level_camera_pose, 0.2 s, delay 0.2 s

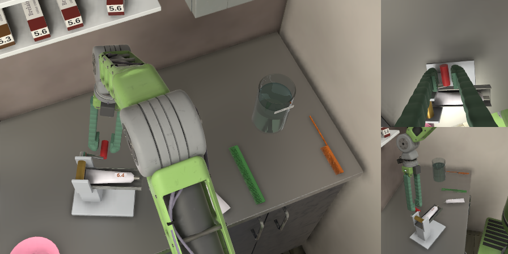R -211 1223 636, -17 98 -8, 98 17 -3, 28. Camera 1388, 1 87 49, 100 -1 0
R447806409483598492598517497028

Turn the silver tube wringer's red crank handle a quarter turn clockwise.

R447807409478597492598522497034
